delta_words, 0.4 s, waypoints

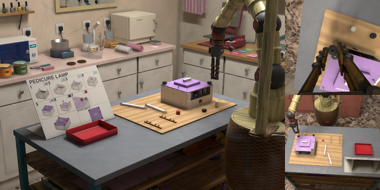R 422 673 2390, -1 100 1, -47 1 -88, 25. Base. Camera 844, 0 31 95, 100 0 0

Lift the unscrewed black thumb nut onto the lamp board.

R right 48 down 56 near 43 tipnear 1 cw 43 close 6 B500500500
